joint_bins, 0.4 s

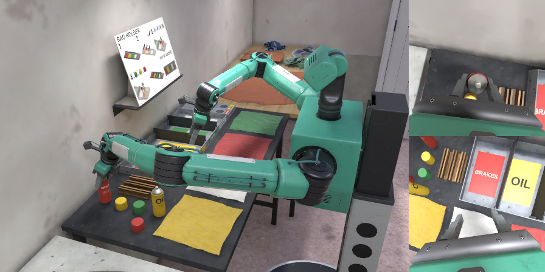R joints 109 34 -100 109 -91 72 -128, 590 -78 184, 32 15 -94, 42 -91 -1, 67. L joints 102 25 -115 61 94 -58 38, 846 226 104, 42 0 -91, 0 -100 0, 44. Torso joints 553. Base. Camera 25 1179 922, 33 -82 -47, -93 -36 -3

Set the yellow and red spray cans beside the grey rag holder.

128 128 128 128 128 128 128 156 144 131 132 129 137 112 121 94 128 128 128 128
